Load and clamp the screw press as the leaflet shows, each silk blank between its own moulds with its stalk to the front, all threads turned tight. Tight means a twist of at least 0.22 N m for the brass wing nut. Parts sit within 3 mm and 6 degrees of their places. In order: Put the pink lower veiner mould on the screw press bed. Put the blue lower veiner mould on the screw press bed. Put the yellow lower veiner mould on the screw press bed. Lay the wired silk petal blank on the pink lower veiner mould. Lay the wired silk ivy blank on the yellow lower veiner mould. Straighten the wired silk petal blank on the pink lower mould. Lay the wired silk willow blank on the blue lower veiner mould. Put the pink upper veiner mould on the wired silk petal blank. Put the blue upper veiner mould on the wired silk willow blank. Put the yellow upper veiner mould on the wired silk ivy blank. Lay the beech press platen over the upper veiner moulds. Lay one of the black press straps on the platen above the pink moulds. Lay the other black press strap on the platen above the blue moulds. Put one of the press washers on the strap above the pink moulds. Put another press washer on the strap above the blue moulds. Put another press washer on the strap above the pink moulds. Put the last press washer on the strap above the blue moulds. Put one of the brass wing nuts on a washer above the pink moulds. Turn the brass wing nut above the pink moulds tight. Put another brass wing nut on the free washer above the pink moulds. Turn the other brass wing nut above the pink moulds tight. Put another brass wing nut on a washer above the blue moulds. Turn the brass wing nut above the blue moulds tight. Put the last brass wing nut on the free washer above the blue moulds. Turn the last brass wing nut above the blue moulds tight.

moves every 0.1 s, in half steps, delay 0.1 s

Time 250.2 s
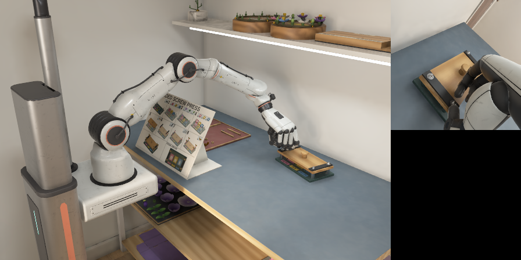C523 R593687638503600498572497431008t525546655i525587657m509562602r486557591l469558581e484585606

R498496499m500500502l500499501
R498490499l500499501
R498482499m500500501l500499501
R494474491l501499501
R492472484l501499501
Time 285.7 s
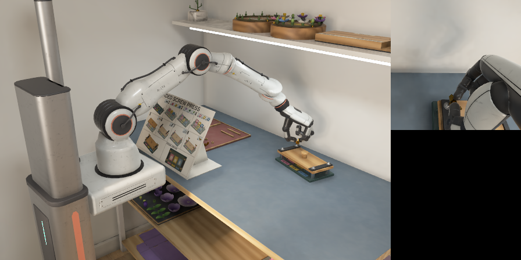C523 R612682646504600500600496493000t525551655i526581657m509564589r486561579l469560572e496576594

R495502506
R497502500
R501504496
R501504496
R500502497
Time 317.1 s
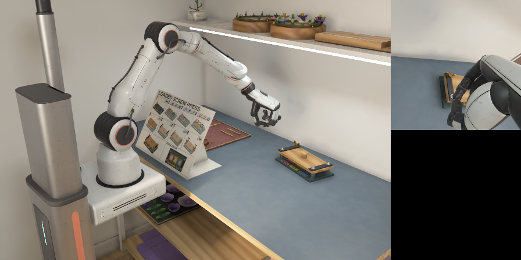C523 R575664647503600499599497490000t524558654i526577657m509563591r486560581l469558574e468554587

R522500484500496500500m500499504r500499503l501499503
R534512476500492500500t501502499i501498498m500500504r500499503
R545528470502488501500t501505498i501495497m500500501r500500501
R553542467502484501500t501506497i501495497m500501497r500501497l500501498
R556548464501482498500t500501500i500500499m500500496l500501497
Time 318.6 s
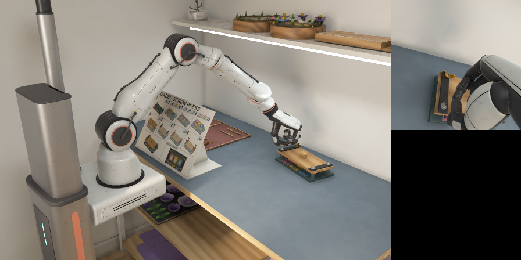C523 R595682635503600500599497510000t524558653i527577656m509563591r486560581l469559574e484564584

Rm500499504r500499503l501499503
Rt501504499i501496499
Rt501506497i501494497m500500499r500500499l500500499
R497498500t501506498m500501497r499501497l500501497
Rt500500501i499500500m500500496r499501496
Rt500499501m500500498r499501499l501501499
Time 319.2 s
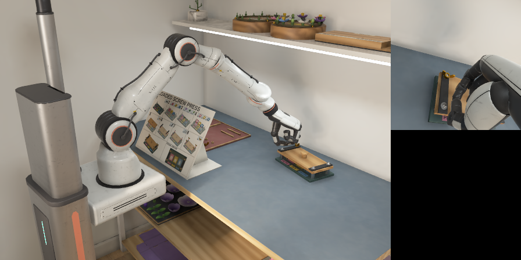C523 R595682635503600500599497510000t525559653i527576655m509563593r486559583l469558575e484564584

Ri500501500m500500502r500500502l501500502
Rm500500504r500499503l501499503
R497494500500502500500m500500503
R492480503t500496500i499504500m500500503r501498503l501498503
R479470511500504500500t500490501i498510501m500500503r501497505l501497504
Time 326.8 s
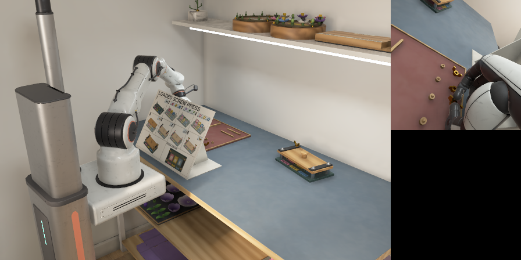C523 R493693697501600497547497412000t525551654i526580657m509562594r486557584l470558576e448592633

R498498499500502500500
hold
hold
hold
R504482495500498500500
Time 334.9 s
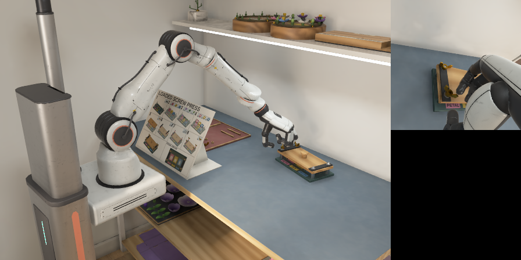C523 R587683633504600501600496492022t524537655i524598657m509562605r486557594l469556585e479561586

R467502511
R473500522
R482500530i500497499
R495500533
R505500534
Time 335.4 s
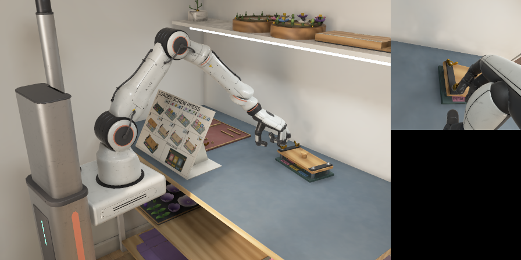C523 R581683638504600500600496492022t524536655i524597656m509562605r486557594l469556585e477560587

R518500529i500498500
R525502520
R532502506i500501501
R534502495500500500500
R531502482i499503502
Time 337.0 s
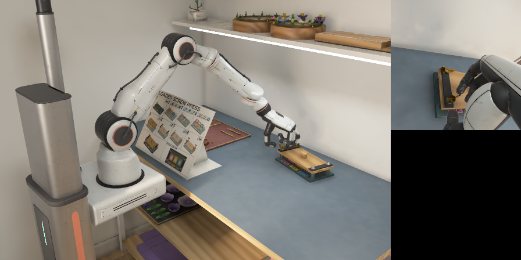C523 R591684636504600500600496492023t524536655i523599657m509562605r486557594l469556585e482564588

R476498479i500497499
R468498482
R463498494
R464500511i500497500
R470500525
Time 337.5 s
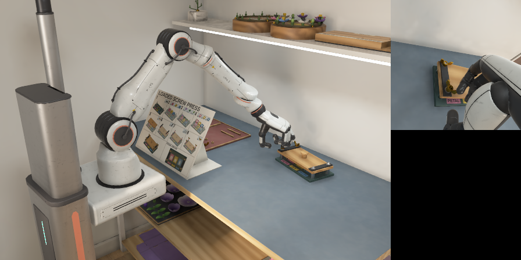C523 R583684634504600500600496492022t524537655i524598656m509562605r486557594l469556585e477560586

R482500532
R495500536i500497499
R511500533
R523500528
R531502516
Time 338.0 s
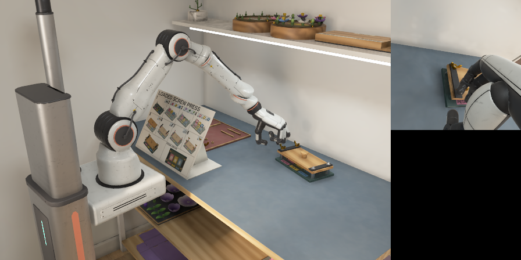C523 R583683642504600500600496491020t524537655i524594655m509562605r486557594l469556585e478562589

R536502502i500502501
R533502486i499503502
R528502474i499504502
R517500462i499505503
R503498460
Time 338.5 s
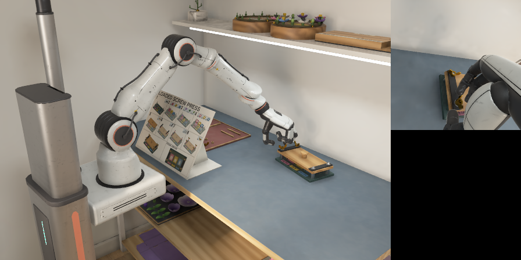C523 R591684640504600500600496492020t524537655i524594656m509562605r486557594l469556585e482565589

R488498463i499504502
R475500468
R468500482
R464500495i500499499
R465500512i500498499
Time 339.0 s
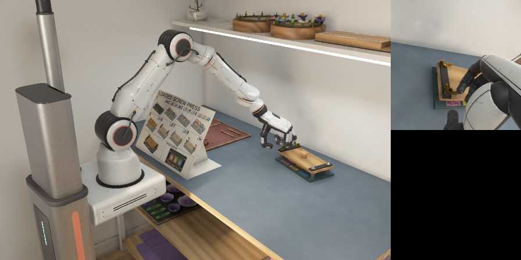C523 R585684634504600500600496492023t524536655i523600658m509562605r486557594l469556585e478560586

R470500522i500497499
R484500531i500496499
R497498537i501496498
R511498536i500496498
R522500530
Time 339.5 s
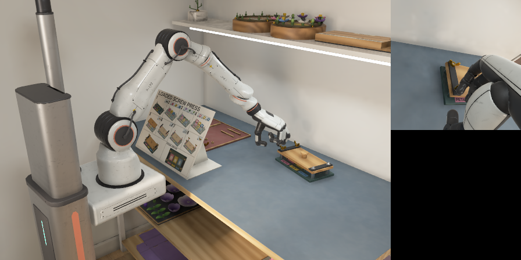C523 R582684640504600500600496491021t524536655i524596656m509562605r486557594l469556585e477561589

R531502516
R536502502
R533502486i499502502
R528502474i499503502
R516500463i499504503
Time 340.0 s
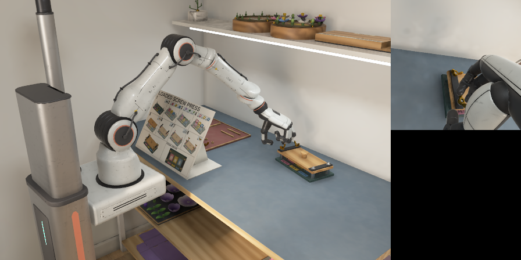C523 R590684642504600500600496492020t524537655i524593655m509562605r486557594l469556585e482566590

R504498459i499504502
R489498461i499504502
R476500466
R468498482
R463500497
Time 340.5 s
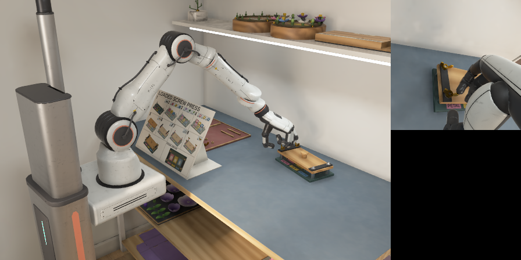C523 R587684633504600500600496492023t524537655i523599658m509562605r486557594l469556585e480561586

R465500512i500498499
R472500523
R484500531i500497499
R495500536i500496499
R511498536
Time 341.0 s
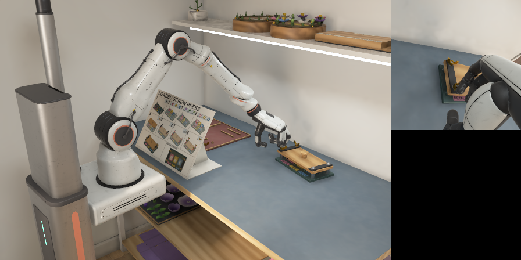C523 R581684639504600500600496491022t524536655i524598657m509562605r486557594l469556585e477561589

R522500530i500497499
R531502516
R536502502
R533502486i499502501
R527502473i499503502
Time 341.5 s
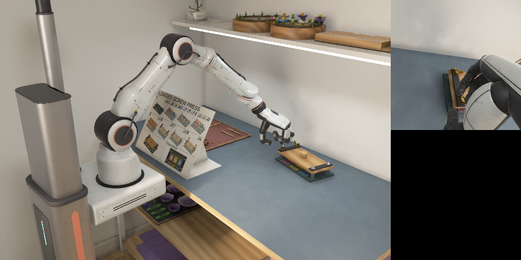C523 R588684644504600500600496492019t524537655i524593655m509562605r486557594l469556585e481565591

R516500463i499504502
R505498461i499504502
R500498473i499504502
Ri499503501
hold
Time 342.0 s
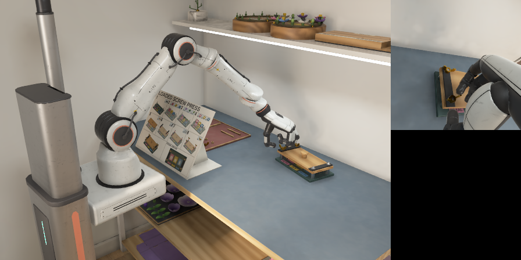C523 R591685636504600500600496492022t524537655i523598657m509562605r486557594l469556585e482564588

hold
R494498489i500499499
R486498480i500498499
R477498480
R472500489i500497499
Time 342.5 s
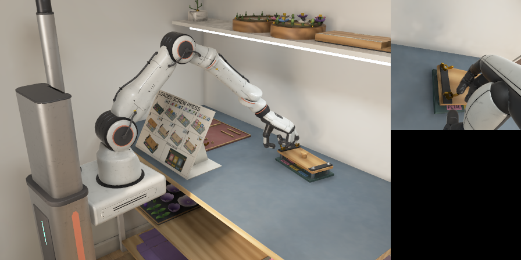C523 R589684634504600500600496492023t524536655i523599657m509562605r486557594l469556585e481563587

R472500499
R475500505
R482500505i501497499
Ri501496499
hold
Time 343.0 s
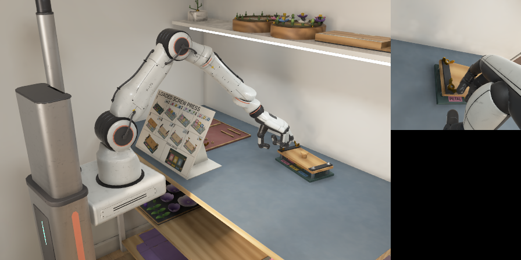C523 R583685634504600500600496492022t524537655i524598656m509562605r486557594l469556585e478560586

hold
hold
Ri500496500
R497492500500496500500
R500480500500490500500
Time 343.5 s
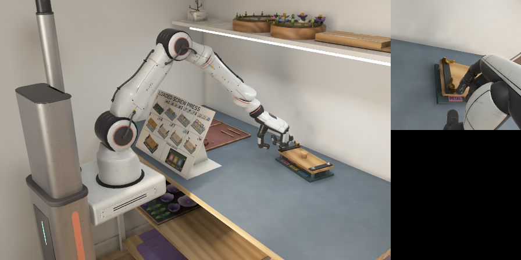C523 R583684634504600500600496493021t524537655i524596657m509562605r486557594l469556585e478560586

R506474502500480500500
R512474508500472500500
R518478510500466500500i500501500
R521478510502466501500i500502500
R520480507502468501500i500503500
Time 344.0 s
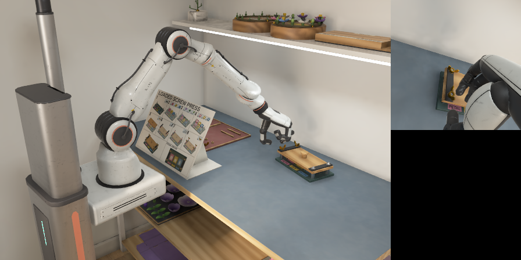C523 R587679637503600500598497519020t524537655i524595657m509562605r486557594l469556585e478559582

R517484507501472498500
R516486506501474498500
R514488505503476500500
R514488505503476500500
R515488508502476501500
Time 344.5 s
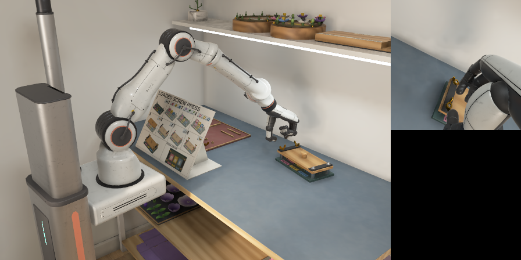C523 R591675639504600501590496543021t524537655i524597657m509562605r486557594l469556585e482560580

R515488508502476501500
R515488508503474500500
R515490508503470500500
R516490506503468500500
R516490506503466500500
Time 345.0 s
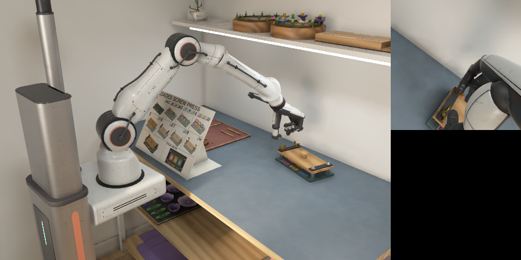C523 R596673641503600501576496565021t524537655i524597657m509562605r486557594l469556585e487564578

R515490508503464500500
R515492508502454501500
R513494506502440501500
R511500502503434503500
R503508497503430503500
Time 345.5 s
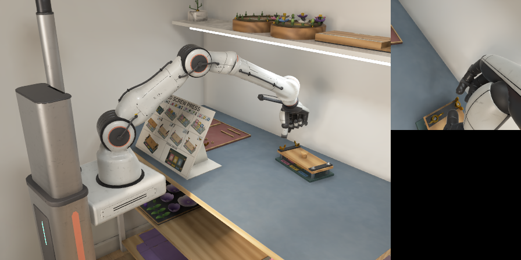C523 R600672643503600502535497594021t524537655i524597657m509562605r486557594l469556585e498577577

R492516491503432503500
R483522486503436503500
R479526482500444503500
R480524483500460503500
R482520484499472504500
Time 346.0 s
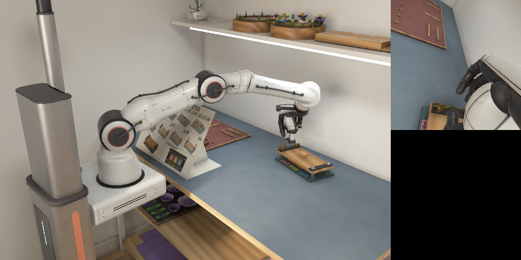C523 R597678640502600504481496598021t524537655i524597657m509562605r486557594l469556585e509598577

R488512489499484504500
R491506495
R494500498500498503500
hold
hold
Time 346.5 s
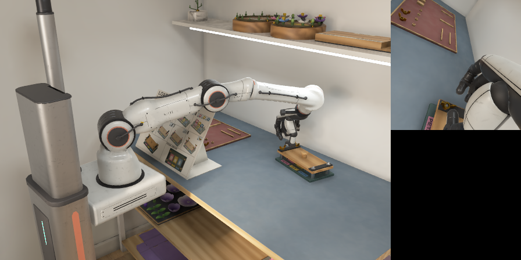C523 R596679639500600504473496596021t524537655i524597657m509562605r486557594l469556585e511604578

hold
hold
hold
R494512500t500506500i500495500
R493526499t501512500i501489500
R493530499t500503499i500498499
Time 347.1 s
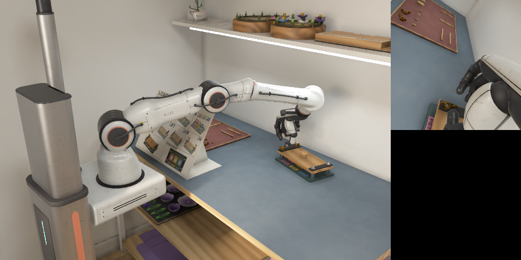C523 R595682639499600504473496596018t524539655i524594657m509562605r486557594l469556585e511605578

R497524500500502500500t501508496i501493496m500500497r500501497l501500497
R498512499500514500500t500498500i500496500m500500501r499500500l501500500
R498502499498528499500t500500501i500497501m500500501r500500501
R497494497500536497500t500500502i500498502
R497496497501538498500t500501500i500499500
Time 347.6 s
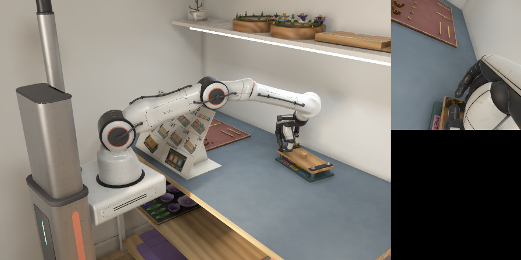C523 R595686639499600503484497599008t524545654i525587656m509561605r486557593l470556584e510599577

R498496496501538498500t501508496i502491496m500500498r500500498l500500498
R497496497500536497500t500502500i500498500m499500500r499500500l500499500
R496494499500534497500t500504499i500496499m500500499r500500499l500500499
R497496497500536497500t501509497i501493497m500500496r500501496l500501497
R497496497500536497500t499499501i499502501m500500501r500500501l500500501
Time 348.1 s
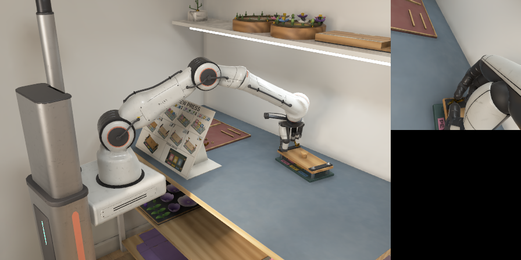C523 R595686638500600503522497597001t525549653i526582655m509561604r486557593l470555584e501580575

R497496497500536497500
R497496497500536500500t500497502i499504502r500500503l501500502
R496496499500536500500
R497496500500536497500
R497498500500534497500t501500500
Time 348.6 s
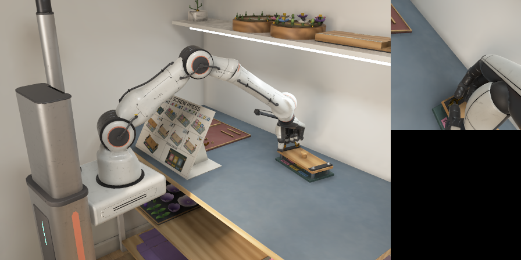C523 R594686638501600504554496584005t523548655i525585657m509561605r486557594l470556584e494571576

R497500497498536499500
R497500497497536500500t502501499
R496498499498534499500i500499499
R496498499498532499500
R496498499498528499500t502502499
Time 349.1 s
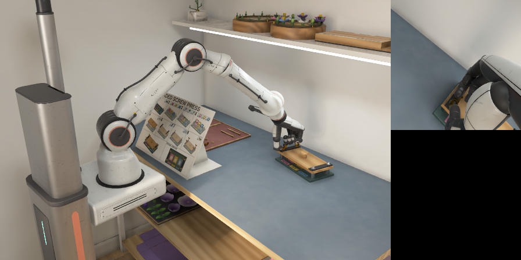C523 R594686637502600503579496561005t523547655i525586657m509561605r486557594l470556584e489566579

R497498497498524499500t503502500
R497498497498522499500
R497498497497520500500
R497498497497520500500i500497499
R497498497498520499500t503502499
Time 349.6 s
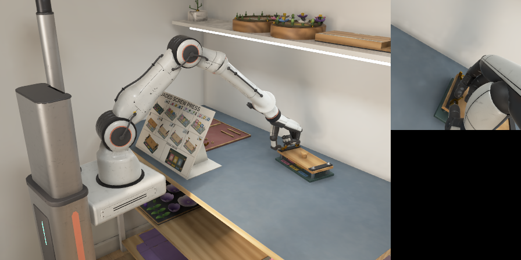C523 R594686637503600502590497542005t524548655i525587657m509561605r486557594l470556584e487565581

R497498497498522499500
R497498497498526499500i500496499
R497498497498528499500
R497498497498532499500i500495499
R497498497499536502500
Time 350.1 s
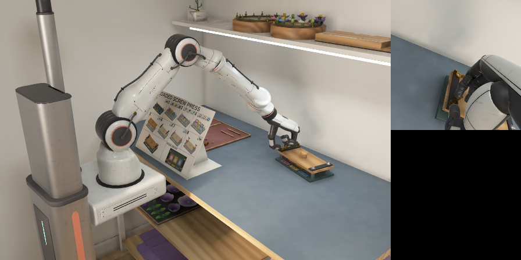C523 R593686638504600502597496524005t524548655i525587657m509561605r486557594l470556584e485565584

R495498496499538502500t504503499i501495498
R495498496498538499500t504503498
R495498496498538499500
R495498496498538499500i500494497
R494498498497538500500
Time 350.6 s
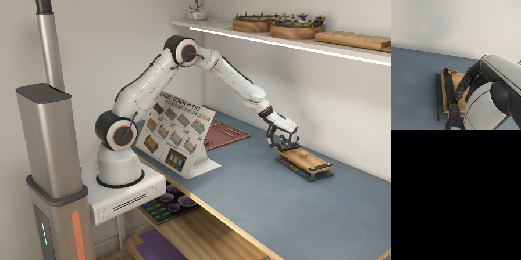C523 R593686638504600501599496491006t523547655i526586658m509561605r486557594l470556584e484567589

R494498498497538500500t505504498
R493498496499538502500
R493498496499536502500t505505498i500493497
R493496496499530502500t506505497i500493496
R493496496499518502500
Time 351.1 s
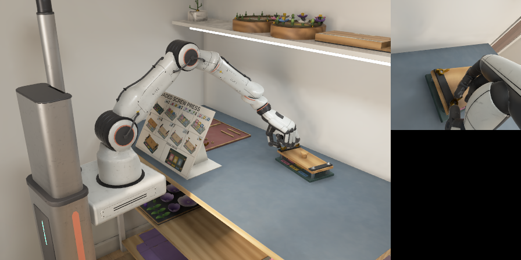C523 R593686638504600499590496457006t523547655i525586657m509561605r486557594l470556584e485573595

R493496496499510502500
Rt507506497i501492496
hold
R493496496500504500500
Rt508507497
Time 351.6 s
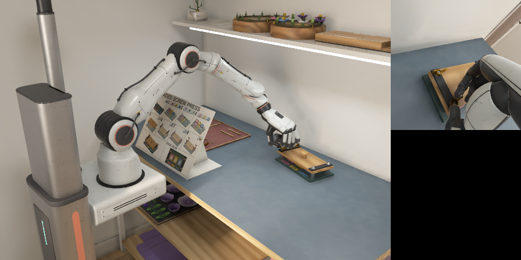C523 R593686638503600499588496453006t523547655i525586657m509561605r486557594l470556584e486574596

Ri501491495
R494496495499494502500t508504497i500495495
R495494496499472502500t508503497
R495484496500466500500i500496496
R496466499500482500500t506502498
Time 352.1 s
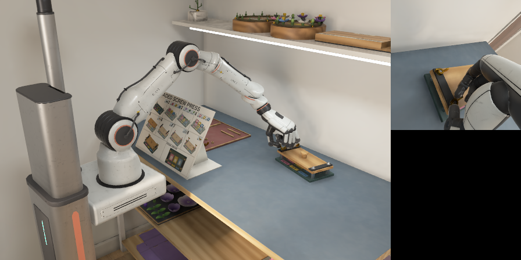C523 R593687638503600498593496463005t526547654i525587656m509561605r486557594l470556584e485571594

R482452505500500500500t503502498i500496497
R453454517500510500500t500502499i499498499
R427468532500514500500t495497501i499503502
R411484541500518500500t494496502i499504503
R402496545499522502500i499504502
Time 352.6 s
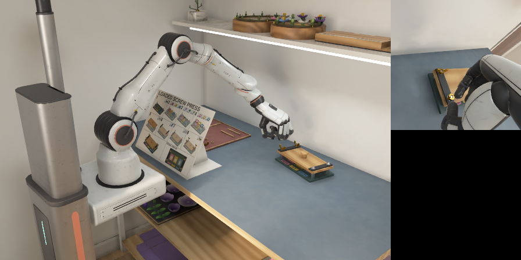C523 R584677642504600499594496465004t530548653i526585654m509561605r486557594l470556584e478564593

R401500543497522503500
R398500544499524504500
R398500544500524503500
R398502544500524503500
R398502544499526504500
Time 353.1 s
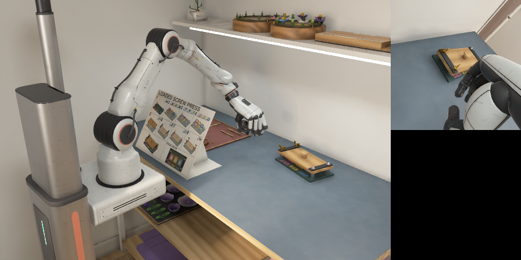C523 R557676654505600499584496446009t525545654i525589656m509561605r486557594l470556584e467561600

R400502545499526504500
R400502545499526504500
R399500542499524504500
R399502542499524504500
R402510542499522504500
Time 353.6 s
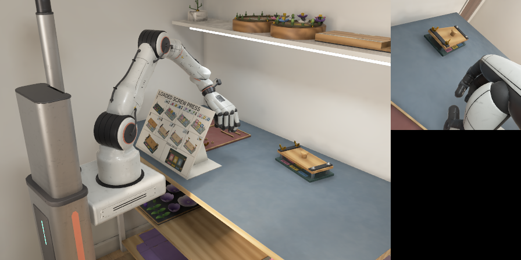C523 R527676668504600498567496426009t525545654i525589656m509561605r486557594l470556584e456565611

R406528540502520504500
R426544531502518504500
R452558519499514504500
R476558509499508504500
R489546501502506504500
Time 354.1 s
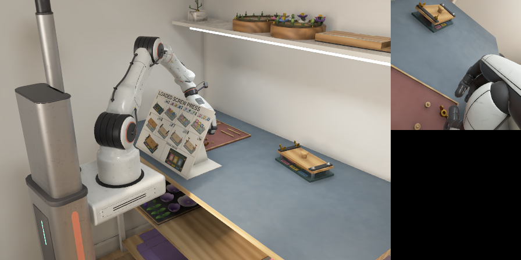C523 R509685677503600497554496416009t525545654i525589656m509561605r486557594l470556584e453572619

R497528497
R500510497
R500502497
hold
R500498497500500500500
